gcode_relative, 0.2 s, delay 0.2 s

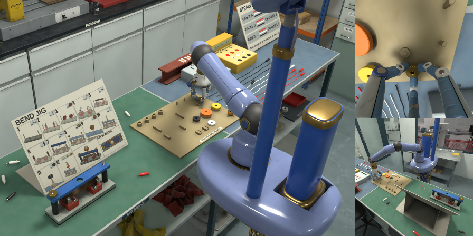R 546 -336 27, 0 -2 -100, 82 -57 1, 23, tips 0 -21 146, 14 8 147, -19 10 146. Base. Camera -542 1180 1218, 51 -63 -58, -75 -66 5

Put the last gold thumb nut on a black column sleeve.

G91 G1 X-1.8 Y12.1 Z21.4 A0.5 B0.2 C3.0 S8.3
